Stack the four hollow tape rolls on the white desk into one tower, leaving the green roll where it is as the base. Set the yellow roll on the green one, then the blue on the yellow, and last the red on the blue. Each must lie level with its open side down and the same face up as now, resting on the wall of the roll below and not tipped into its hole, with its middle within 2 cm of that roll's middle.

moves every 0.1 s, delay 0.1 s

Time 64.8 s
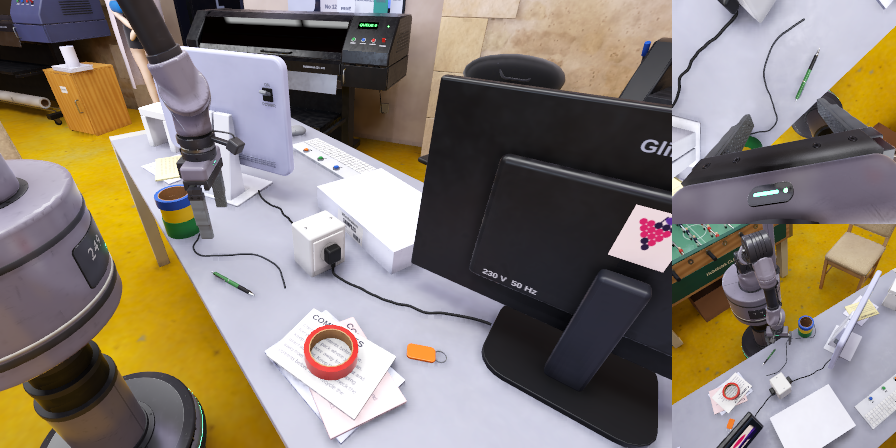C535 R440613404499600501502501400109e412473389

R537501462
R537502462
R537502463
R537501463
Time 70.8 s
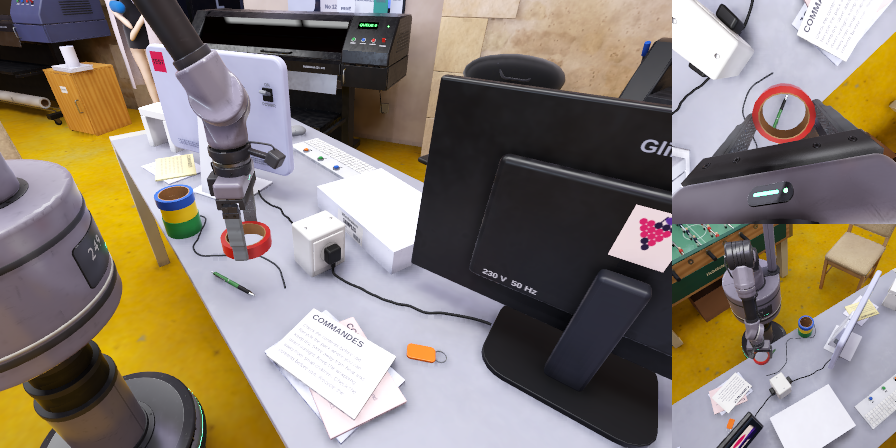C535 R454610389501600499502499400094e414472382

R463500537
R463501537
R464500537
R464500537
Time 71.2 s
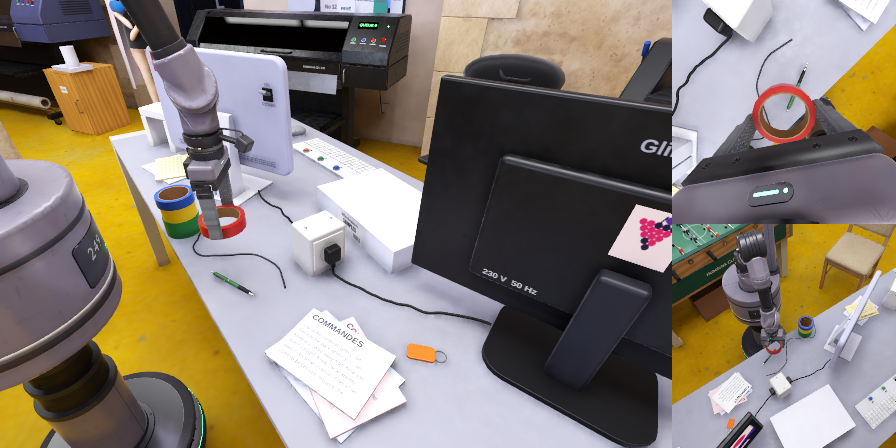C535 R438610405501600499502499400094e407469392

R463500537
R463500537
R463500537
R463500536
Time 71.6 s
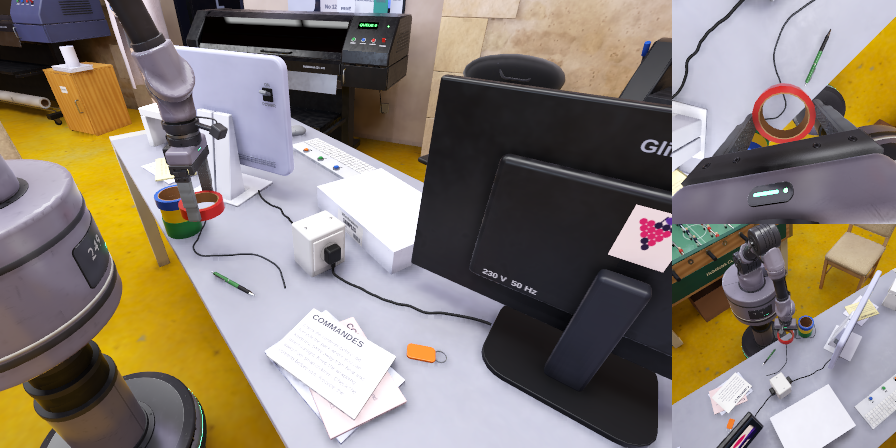C535 R422610421501600499502499400094e397468403

R463500536
R464501537
R465501536
R467500533
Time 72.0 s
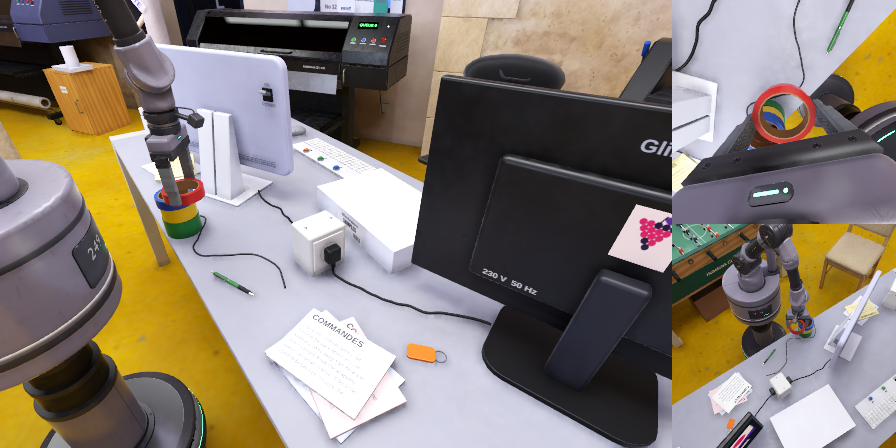C535 R406610437501600499502499400094e387469413

R474500525
R483500518
R491500509
R497500503
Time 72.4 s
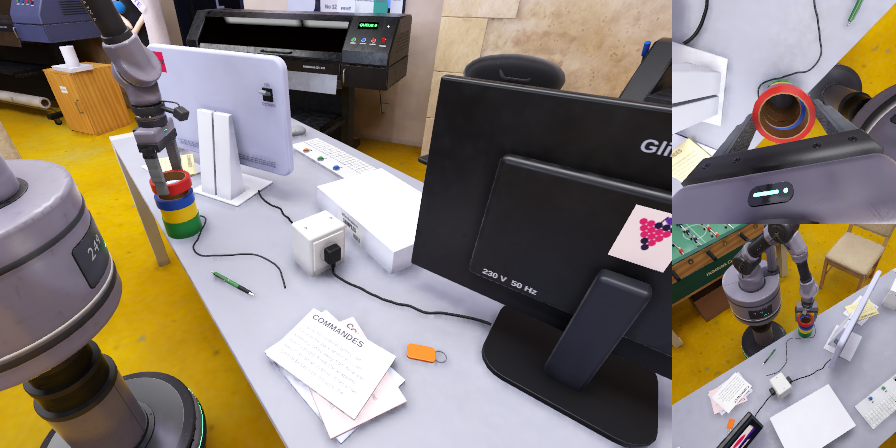C535 R397610447500600500502500400094e382470417

hold
hold
R500507500
R501514500
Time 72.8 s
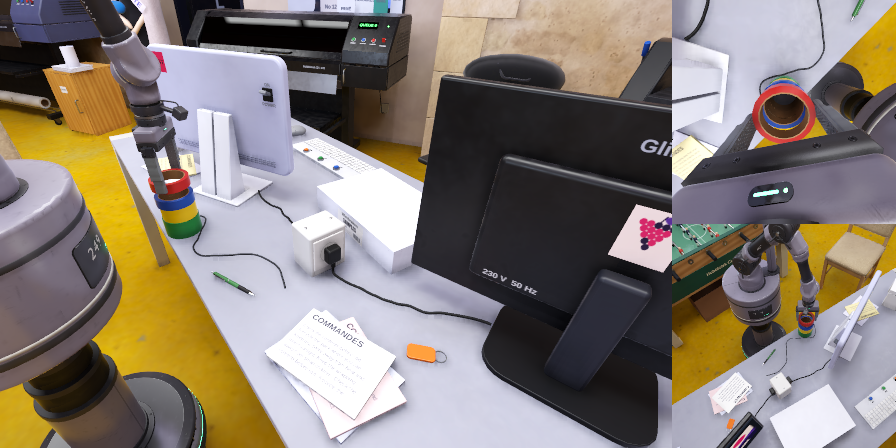C535 R396611447500600500502500400094e382470418

R501514501
R500510500
R500505500
hold
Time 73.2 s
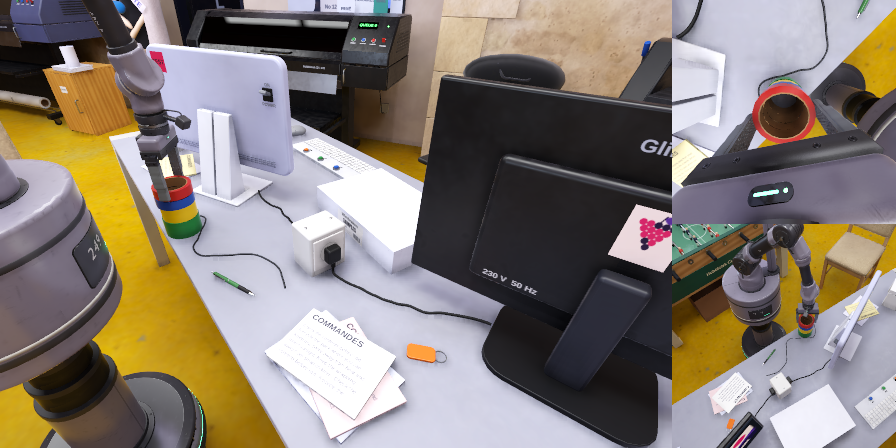C535 R396616447500600500502500400095e384474421

R500501500
hold
R500501500500500500515
hold
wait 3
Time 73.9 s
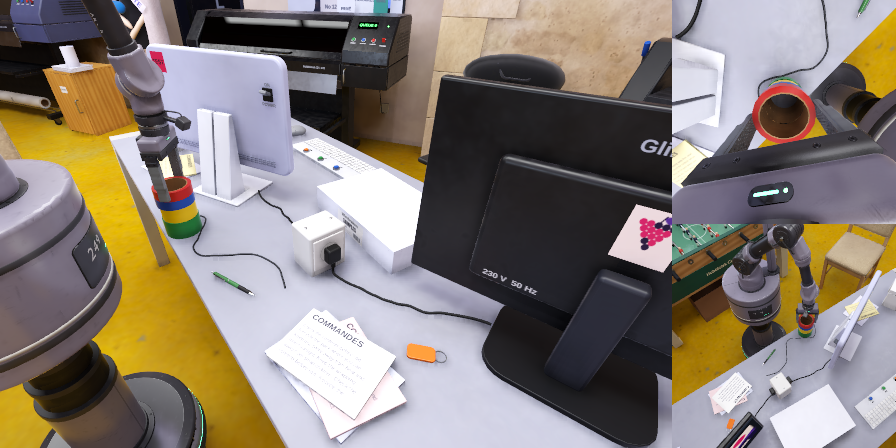C535 R397616447500600500502500400110e384474421

hold
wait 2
R500492500
R500483500
R499473498
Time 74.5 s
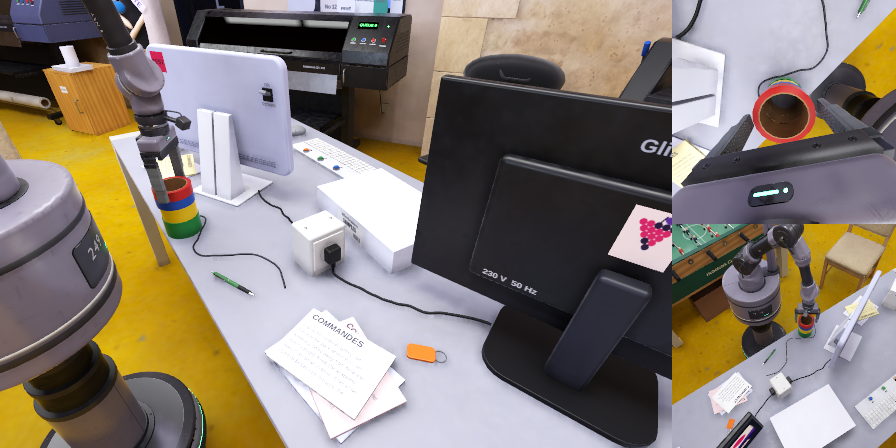C535 R397614447500600500502500400109e383471419

R497465496
R493463489
R489465481
R486473475
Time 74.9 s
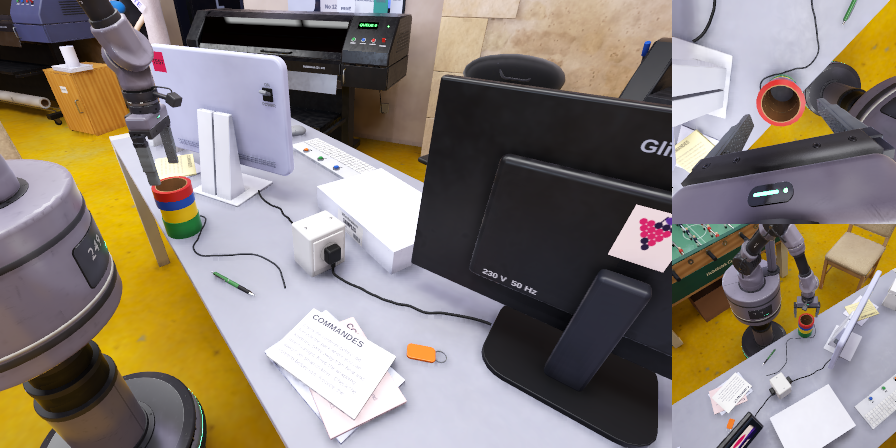C535 R394599444500600501502501400109e376460405

R485482472
R488489477
R491494484
R495498492
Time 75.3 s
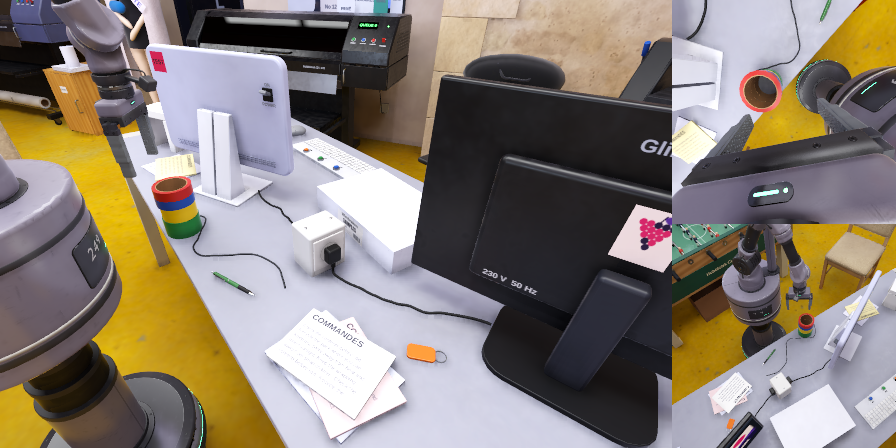C535 R389591433500600501502501400109e370454395

hold
hold
hold
hold
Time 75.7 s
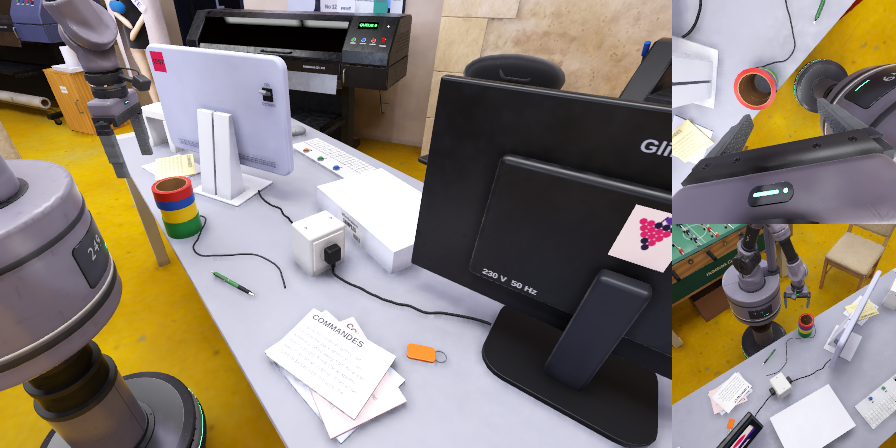C535 R388591432500600500502500400109e370454395

hold
hold
hold
hold
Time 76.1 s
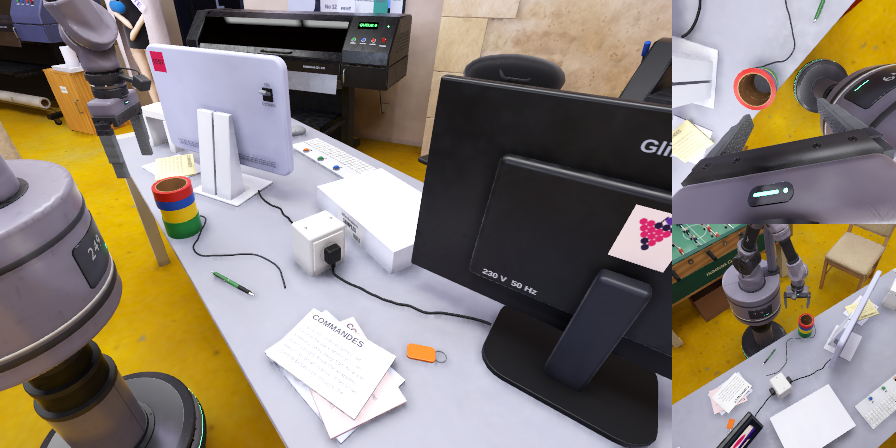C535 R388591432500600500502500400109e370454395

hold
hold
hold
hold
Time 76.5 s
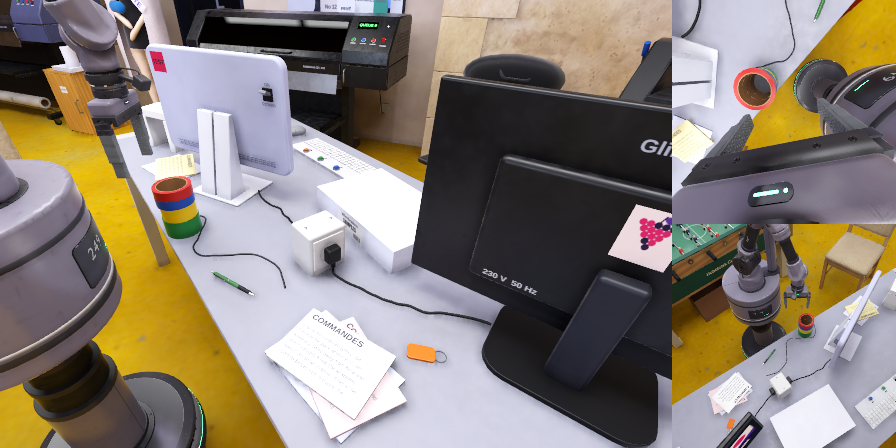C535 R388591432500600500502500400109e370454395

done
